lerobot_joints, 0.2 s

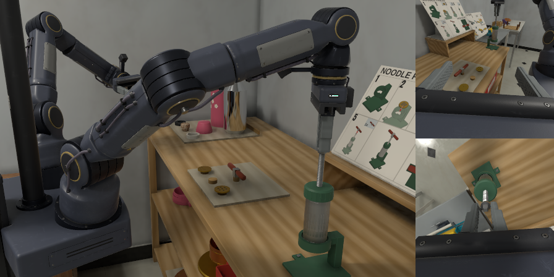R joints 75 34 79 55 123 -107 -158, 386 -582 299, -1 0 -100, 69 72 -1, 20. L joints 41 23 15 97 51 91 51, 428 214 286, 7 -99 -13, -100 -6 -5, 110. Torso joints 464. Base. Camera -262 -1044 546, 59 75 -30, 79 -61 0
{"right_j1.pos": 75.2, "right_j2.pos": 34.2, "right_j3.pos": 78.7, "right_j4.pos": 54.6, "right_j5.pos": 122.8, "right_j6.pos": -106.7, "right_j7.pos": -158.2, "right_grip.pos": 18, "left_j1.pos": 40.5, "left_j2.pos": 23.3, "left_j3.pos": 15.3, "left_j4.pos": 97.5, "left_j5.pos": 50.6, "left_j6.pos": 91.0, "left_j7.pos": 50.6, "left_grip.pos": 100, "t1.pos": 463.6, "forward.pos": 0.0, "left.pos": 0.0, "turn_left.pos": 0.0}

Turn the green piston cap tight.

{"right_j1.pos": 75.8, "right_j2.pos": 34.1, "right_j3.pos": 79.4, "right_j4.pos": 55.3, "right_j5.pos": 122.9, "right_j6.pos": -106.2, "right_j7.pos": -159.8, "right_grip.pos": 18, "left_j1.pos": 40.5, "left_j2.pos": 23.3, "left_j3.pos": 15.3, "left_j4.pos": 97.4, "left_j5.pos": 50.6, "left_j6.pos": 91.0, "left_j7.pos": 50.6, "left_grip.pos": 100, "t1.pos": 463.6, "forward.pos": 0.0, "left.pos": -0.1, "turn_left.pos": 0.0}
